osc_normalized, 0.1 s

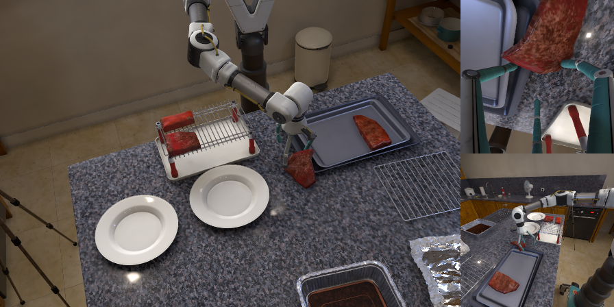R 594 18 25, -15 0 -99, -4 -100 1, 105, tips 0 -53 200, 54 30 199, -54 31 199. Base. Camera 1710 -300 1258, -68 6 -73, 16 98 -7

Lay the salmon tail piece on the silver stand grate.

[-0.005, 0.006, -0.002, 0.001, -0.002, -0.007, -0.64, 0.000, 0.000, 0.000, 0.000, 0.000, 0.000, 0.000, 0.000, 0.000, 0.000, 0.000, 0.000]
